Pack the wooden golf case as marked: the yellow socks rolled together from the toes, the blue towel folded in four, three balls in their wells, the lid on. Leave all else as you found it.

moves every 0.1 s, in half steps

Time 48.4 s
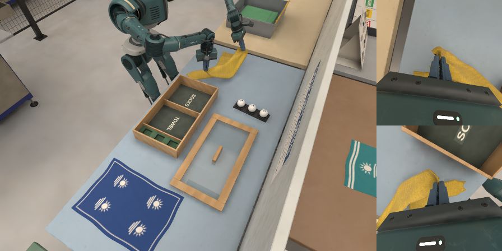C552 R521722525501600500401501484003e459655487 L584723574540590482460500408004e547654654

R471494498501492502500 L460496518500492500500
R486498499 L478500510501496502500
L492500502
hold
hold
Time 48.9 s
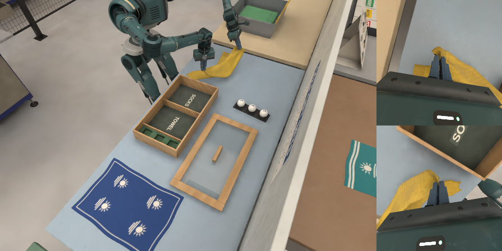C552 R518722525500600500402500481003e456655485 L580723576541590483462500407004e546653657

hold
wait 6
R497502502 L499502503
R487514514e500498500 L490516515
R478530526 L482530529500498500500
R474538535 L477538536
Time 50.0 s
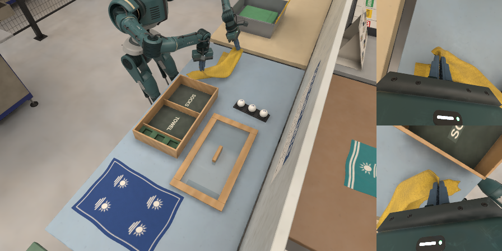C552 R516725528500600500402500481003e456655485 L578726579541590484463500407004e546654660

R469544538500502500500 L474542540
R467546539 L473546541
R469544538 L473544538498498501500
R473540534 L476542534e494514522
R476538530 L478540531
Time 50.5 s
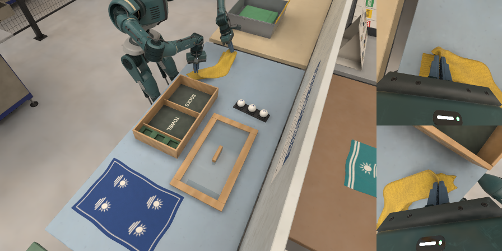C552 R508737538500600500402500482003e458662486 L571738589541590483464499407004e544659668

R478538526 L481536527
R481536527e509514508 L480538525
R480534525 L482536524
R482530522500500500540 L482532522500500500540
R489520513502500499540 L489518513500500500540
